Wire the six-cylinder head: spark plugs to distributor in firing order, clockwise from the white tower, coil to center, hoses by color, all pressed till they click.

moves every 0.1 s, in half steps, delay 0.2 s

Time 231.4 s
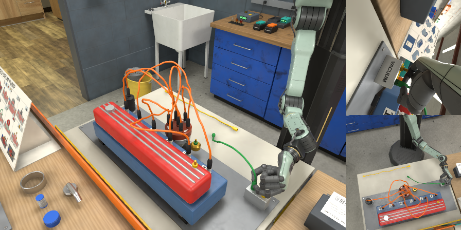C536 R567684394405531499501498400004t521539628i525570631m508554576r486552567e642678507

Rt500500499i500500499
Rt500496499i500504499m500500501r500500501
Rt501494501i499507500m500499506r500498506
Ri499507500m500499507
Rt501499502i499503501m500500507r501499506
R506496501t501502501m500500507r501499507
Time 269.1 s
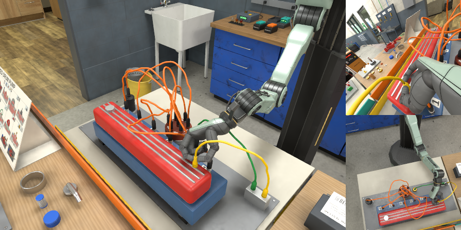C536 R515652389465558426419521555000t516543626i526568630m508554576r487552567e607646482

R498524496499468497500
R498518499502500492500
R500510500504518493500
R502502501503512495500
R502498501
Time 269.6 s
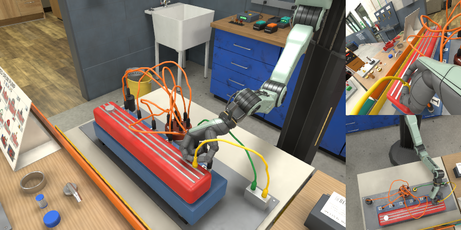C536 R515652389472560425417524550000t516544626i526568630m508554576r487552567e605645482

R501498503
hold
hold
Rt511526484i505473480m500500501r500499501
Rt509514493i502486490m500499505r500498505
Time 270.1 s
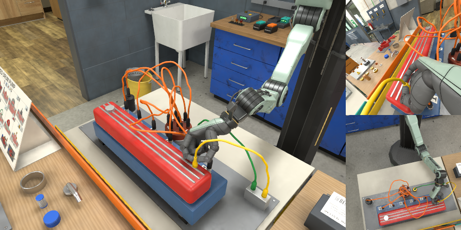C536 R515652389472562427419525553000t515544627i526567631m508554576r487552567e605645482

Rt506498501i499503498m500498509r500497508
Rt505492503i498510500m500500508r500498507
Rt507491503i498510500m500500508r500499508
Rt504491501i498509500m500500506r499499510
Rt502497500i499503500r499500510
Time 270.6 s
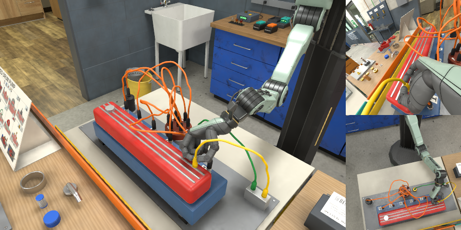C536 R515651389471561427419525553007t521538629i524576631m508553586r487549574e605645482

Rt500500499i500499500r499500508
R502500504t499502500r500501505
R505492512
R516480528r500501501
R537468549
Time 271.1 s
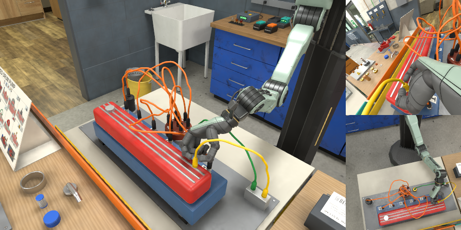C536 R516650390471561427419525553010t523535629i523577631m508552590r486548584e605645482

R551460564r500500499
R560458572497500501500r500500498
R562464577495500501500t500496500i500503500r500500497
R561474583494500503500t500493500i499507500r500500497
R559480587491500504500t500490500i499510500
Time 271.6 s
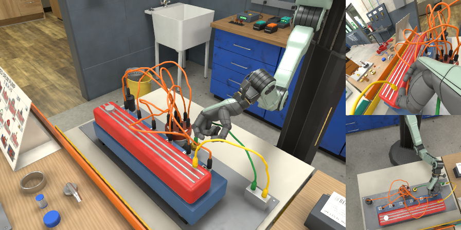C536 R531640410470559425419526552012t522534629i523579631m508552590r486549582e612657490

R559484594488500505500t500491501i499508500
R560486597488500505500t499495500
R559488598488500505500r500500499
R554490591488500505500t500499499
R543492571491500504500
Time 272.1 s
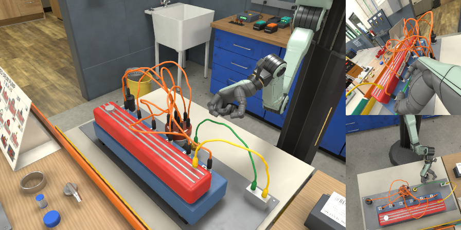C536 R547635435468549419417528549026t522525629i522588631m508552590r486549580e622672505

R529494546494500503500
R512496523
hold
hold
R500500500
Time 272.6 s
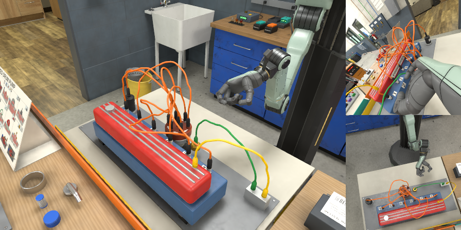C536 R553634443467544417417528548027t522524629i522588631m508552590r486549580e626677513

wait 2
B500500496
B500500489
B500500479
R499500502 B500500471
B500500464
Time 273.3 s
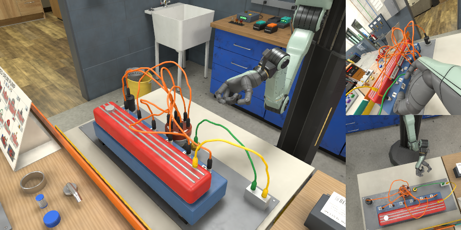C536 R549634447464545418419528551027t522524629i522588631m508552590r486549580e625677514

R499500502 B500500458
R499500502 B500500452
B500500447
R499500502 B500500442
B500500438
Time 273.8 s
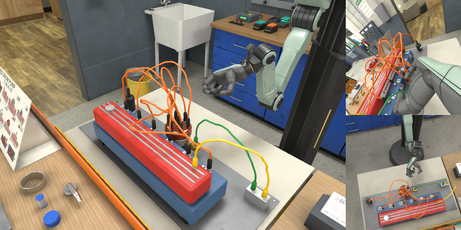C536 R535634467453545424427528562027t522524629i522588631m508552590r486549580e619677523

B501500436
B501500435
B500500434
B500500435
R502498501 B500500437
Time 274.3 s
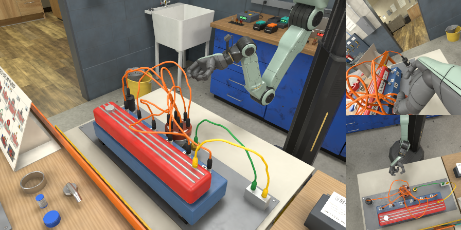C536 R517634503436545438444528578027t522524629i522588631m508552590r486549580e613677538

B500500440
B500500443
B501500448
B501500454
B500500460
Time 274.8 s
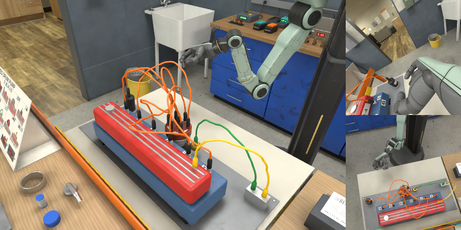C536 R510634544422545456465528589027t522524629i522588631m508552590r486549580e611677552

R501500498 B500500466
B500500474
R499500497 B500500482
B500500490
R499500497 B503500497
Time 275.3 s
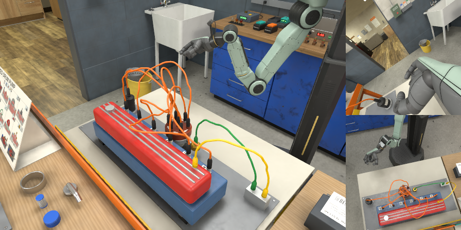C536 R510634562418545465475528593027t522524629i522588631m508552590r486549580e611677559

B513500500
B527500500
B539500498
B546500497
B548500497
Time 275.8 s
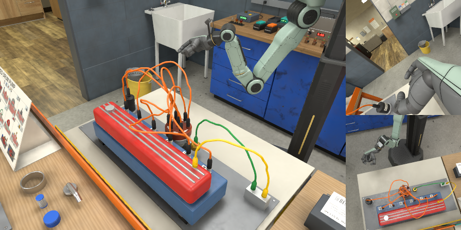C536 R503634566417544466476528593027t522524629i522588631m508552590r486549580e602677564

B545500498
B538500499
B526500499
B511500499
hold
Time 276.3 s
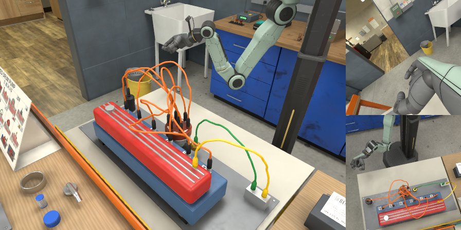C536 R481635581417545466477528593027t522524629i522588631m508552590r486549580e583677576

hold
hold
hold
hold
hold
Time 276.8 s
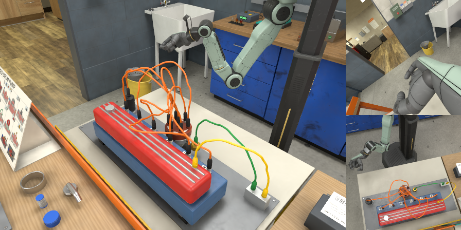C536 R481634581417545466477528593027t522524629i522588631m508552590r486549580e583677577

hold
hold
hold
hold
R500508500e500508500
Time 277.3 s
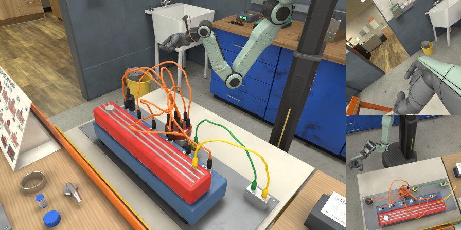C536 R481634581417545466477528593027t522524629i522588631m508552590r486549580e583677576

R500522500e500522500
R500538500e503536499
R500548500e509544501
R500546500e506544501
R500542500e503542499
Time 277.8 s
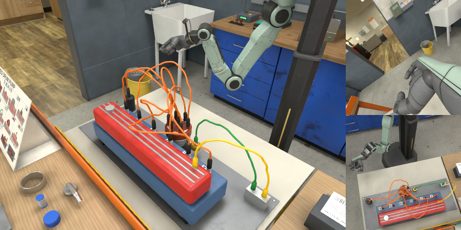C536 R481642581417545466477528593027t522524629i522588631m508552590r486549580e584684577

R500540500e500540500
R500538500e500540500
R500534500e496538500
R502522501e487530499
hold
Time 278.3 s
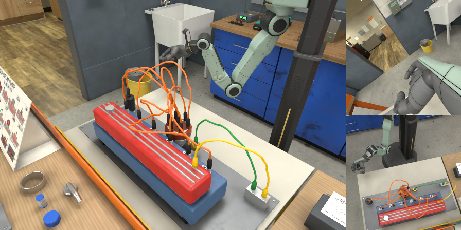C536 R481653581417545466477528593027t522524629i522588631m508552590r486549580e584695577

R500500500
hold
hold
hold
R504504486502488501500t500503500i500497500
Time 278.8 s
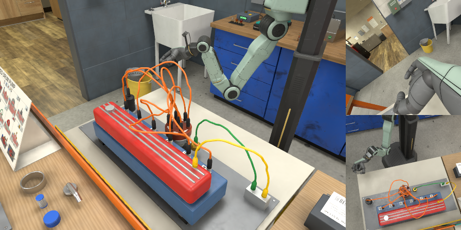C536 R481654581417545466477528593027t522524629i522588631m508552590r486549580e583697576

R506506469505472503500t500506500i501493500
R510508450509458505500t500509500i501490500
R514510436510446506500t500509500i501495500
R514512432512440507500t500505500
R512512431512440507500t500503498i501493497m500500498r500500499
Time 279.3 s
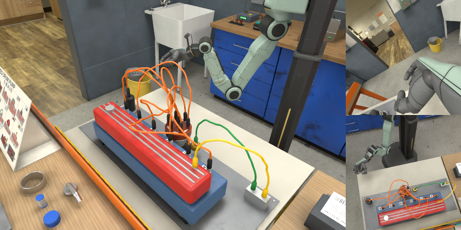C536 R484656570429545446450521584015t522532629i523579631m508552590r486549580e588700579

R511512428510440506500t500495500i500498500m499500500r500499500
R512512426510440506500t500498500i500498500
R511512428509440508500t500501501m500500501r500500501
R510510427509438508500t501509497i502491496m500500498r500501499
R511510425512438507500t500501500i500501500m500501500r500501500
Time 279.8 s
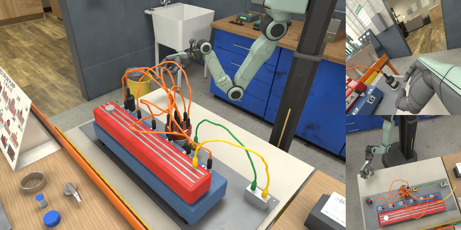C536 R488659548465549420411509545013t522533629i524577630m508552590r486548580e590700582

R509510424512440507500t500501500i500500501
R510510423510440506500i499505503m500500501
R510510423510440506500t500500501i499502501
R509510420512440507500r500499500
R510510418512440507500
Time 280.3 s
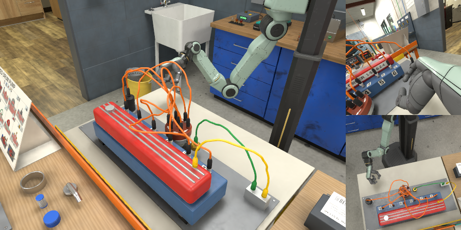C536 R493662529504557418400502496009t522536628i524576631m508553589r486549579e578695581

R508510414510440506500
R504510412510440506500
R497510408509446505500
R490510409507452504500
R485508418505460503500
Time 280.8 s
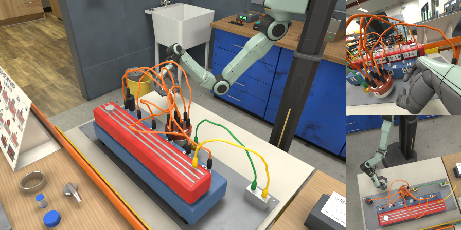C536 R496666505545566440421500439010t522536629i523577631m508552589r486548579e561682571

R481508425502468501500
R478506430500474500500
R478506434499478502500
R482506443501482503500
R485506450501484503500
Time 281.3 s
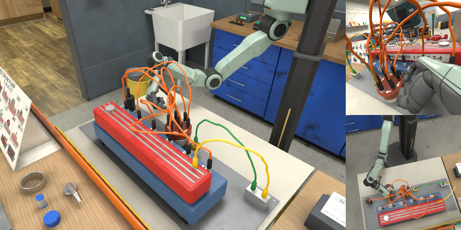C536 R492668487560567457442500419010t522536629i523577631m508552589r486548579e548664559

R490502462501488503500
R494500474500492500500
R498500487
hold
R500500500
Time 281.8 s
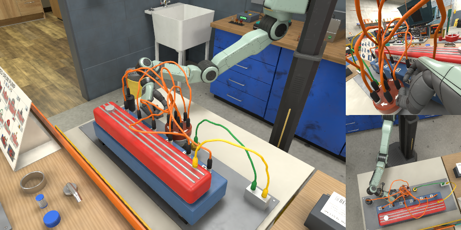C536 R489669477565567465453500412010t522536629i523577631m508552589r486548579e542653552

hold
hold
R505502496
R512504491
R521504484
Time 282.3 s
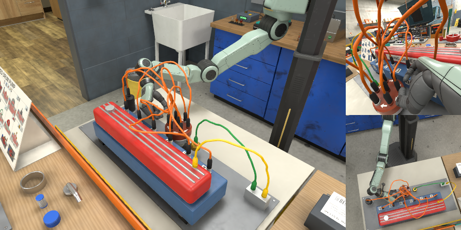C536 R489670476565568465452500412010t522536629i523577631m508552589r486548579e543653552

R524506479501500503500
R522506482
R516504488
R508504493
hold
